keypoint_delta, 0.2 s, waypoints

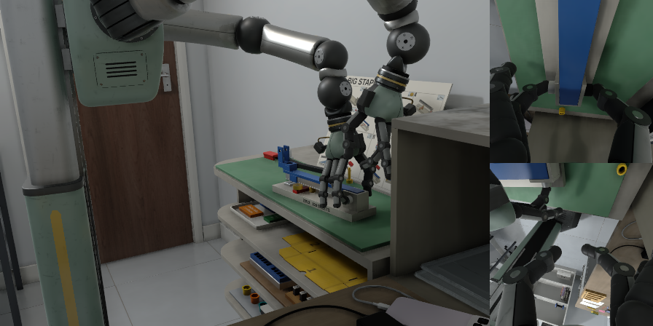R 209 248 947, -39 92 5, 52 27 -81, 26, tips 0 -23 145, 23 102 129, 0 21 147, -23 99 132. L 227 361 1054, 15 97 -21, 84 -1 54, 53, tips 0 36 144, 23 -77 145, 0 -35 146, -23 -78 145. Base. Camera 1203, -2 25 97, 100 6 0

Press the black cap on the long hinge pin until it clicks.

R502500499498499501503500494t500500500i500499501m500500500r500515483 L500500499496500499504500504t500501500i500500500m500500501r500500500 B500500500
